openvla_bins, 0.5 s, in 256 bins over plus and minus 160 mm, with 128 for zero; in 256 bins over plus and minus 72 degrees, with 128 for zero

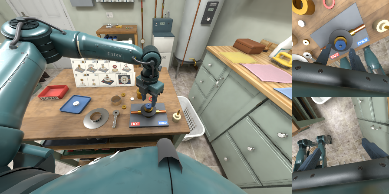R 480 61 239, 0 70 72, 99 12 -12, 110. L 13 19 469, -1 70 71, 74 48 -47, 49. Base. Head 10 46. Camera 470, 0 -70 -72

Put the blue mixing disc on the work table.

128 128 128 128 128 128 255 129 144 143 128 128 128 113 128 128 128 128 128
